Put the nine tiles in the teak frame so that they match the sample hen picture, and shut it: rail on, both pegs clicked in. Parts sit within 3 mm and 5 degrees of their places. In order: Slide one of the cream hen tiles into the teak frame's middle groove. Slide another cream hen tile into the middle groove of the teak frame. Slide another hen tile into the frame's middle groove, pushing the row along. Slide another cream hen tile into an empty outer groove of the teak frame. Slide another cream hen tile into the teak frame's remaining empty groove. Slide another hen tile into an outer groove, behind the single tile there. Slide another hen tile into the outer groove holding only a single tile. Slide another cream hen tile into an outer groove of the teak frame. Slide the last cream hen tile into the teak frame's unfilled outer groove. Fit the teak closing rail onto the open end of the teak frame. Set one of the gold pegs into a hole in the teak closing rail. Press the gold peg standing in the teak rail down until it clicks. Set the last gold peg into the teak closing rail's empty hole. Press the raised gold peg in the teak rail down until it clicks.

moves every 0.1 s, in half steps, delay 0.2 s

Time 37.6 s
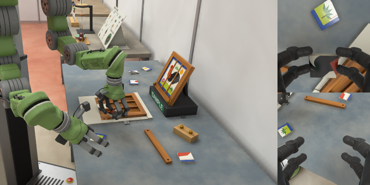C526 R472637443554571545563500423070t518457646i518543645m482543646r482457645e399614478 L483651509499600501429499570037t518527631i518474631m482469632r482531632e436606567

L505508464496554498500m500528485r500472485
L501506480496540500500m500528484r500471485
L500504494498522500500m500529484r500470484
Lm500529483
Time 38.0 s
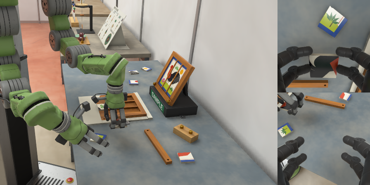C526 R472637443554571545564500423070t518457646i518543645m482543646r482457645e399614478 L485654496499600501470499595037t518527631i518474631m482469632r482531632e440606558

Lm500530483r500469483
hold
Lm500531483r500468482
Lm500531482
L500498504m500532482
L500500506
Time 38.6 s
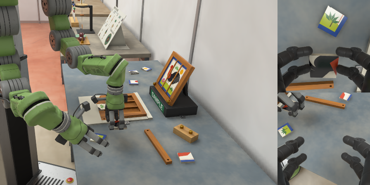C526 R472637443554571545564500423070t518457646i518543645m482543646r482457645e399614478 L485655496499600500476500597037t518527631i518474631m482469632r482531632e441606557

hold
hold
hold
B498502500
B491507500
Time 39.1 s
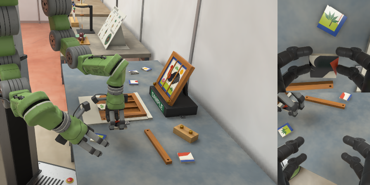C526 R472637443554571545564500423070t518457646i518543645m482543646r482457645e399614478 L485655496499600500476500597037t518527631i518474631m482469632r482531632e441607557

L498496504 B481515501
B472522501
B464529502
B457535502
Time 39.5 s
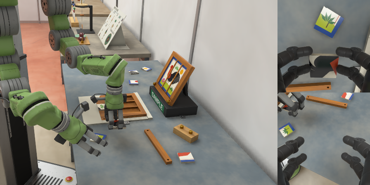C526 R470638446554571546564501423070t518457646i518543645m482543646r482457645e396614482 L483656499499600501476499597037t518527631i518474631m482469632r482531632e438607562

B452539502
B450540502
B450540503
B452539502
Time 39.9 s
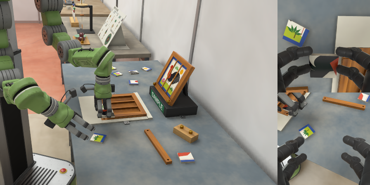C526 R458637463554571545564500423070t518457646i518543645m482543646r482457645e383614501 L471655517500600500475500597037t518527631i518474631m482469632r482531632e424607581

B455537502
B460532502
B468526502
B476519501
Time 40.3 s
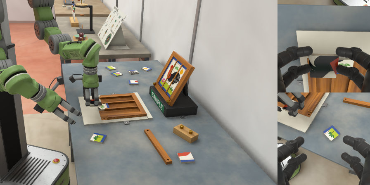C526 R443637486554571546565500424070t518457646i518543645m482543646r482457645e368614523 L456655539500600500475500597037t518527631i518474631m482469632r482531632e409606602

B486512500
hold
hold
hold
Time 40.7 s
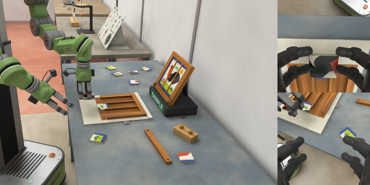C526 R434637501554571546565500424070t518457646i518543645m482543646r482457645e361614534 L446654554500600500474500597037t518527631i518474631m482469632r482531632e401606614

hold
hold
hold
hold
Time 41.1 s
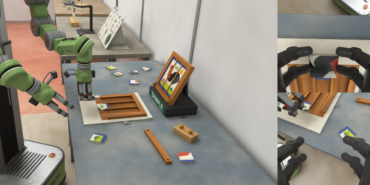C526 R435638500553571546565501424070t518457646i518543645m482543646r482457645e361614534 L447655553499600501474499597037t518527631i518474631m482469632r482531632e401606614

hold
hold
hold
hold
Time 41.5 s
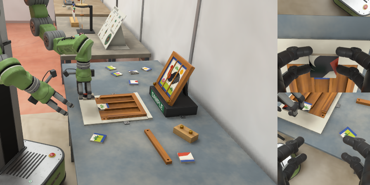C526 R434637501554571546565500424070t518457646i518543645m482543646r482457645e360614534 L446655554500600500474500597037t518527631i518474631m482469632r482531632e401606614

hold
L500518504
L502540504
L504554504
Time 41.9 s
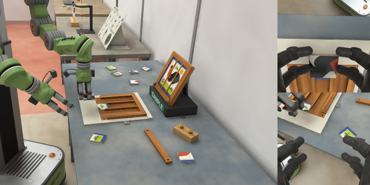C526 R434637500554571546565500424070t518457646i518543645m482543646r482457645e360614534 L446655554499600500474500597037t518527631i518474631m482469632r482531632e401606614

L504556504
L502550504498500498500
L502536504
L512518508
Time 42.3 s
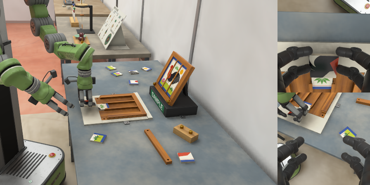C526 R434637500554571546565500424070t518457646i518543645m482543646r482457645e360614534 L447665554499600501474499597037t518527631i518474631m482469632r482531632e401611615

L524504510
L528504512
L528504512
L518504510
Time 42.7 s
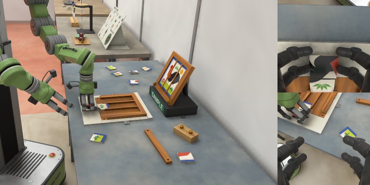C526 R434637500554571546565500424070t518457646i518543645m482543646r482457645e360614534 L450670555500600500474500597037t518527631i518474631m482469632r482531632e402612615

hold
hold
hold
L500504502500498502500
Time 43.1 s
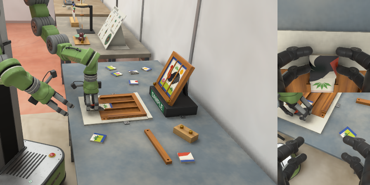C526 R434637500554571546565500424070t518457646i518543645m482543646r482457645e360614534 L454670556500600500474500597037t518527631i518474631m482469632r482531632e404611615

L502504502500496502500
L508504504
L516504508
L522504510
L524504512500500500500
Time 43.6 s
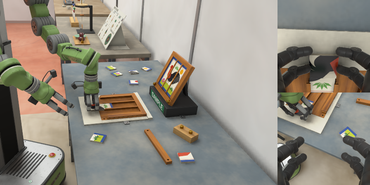C526 R434637500554571546565500424070t518457646i518543645m482543646r482457645e360614534 L455670555500600500473500596037t518527631i518474631m482469632r482531632e405611614

L524504512
L522504512
L514504510
hold
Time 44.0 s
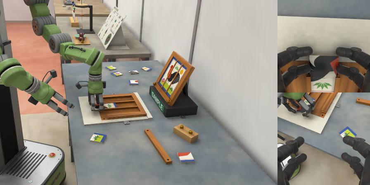C526 R434637500554571546565500424070t518457646i518543645m482543646r482457645e360614534 L459670556500600500473500596037t518527631i518474631m482469632r482531631e408609614

hold
hold
L498500504t500507502i500491503m500527489r500473489
L498498504t500511508i500486511m500527498r500473498
L498494504t500513513i500486513m500523508r500477508
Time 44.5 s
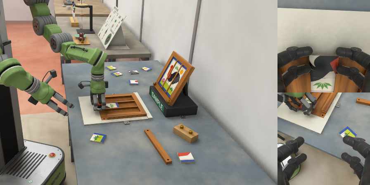C526 R434637500554571546565500424070t518457646i518543645m482543646r482457645e360614534 L462670557500600500473500596037t518527631i518474631m482469632r482531632e409609614

L498494504i500491510m500520509r500480509
L498500506m500515506r500484506
L498506506t500503502m500511502r500487503
L498508504m500508501r500491501
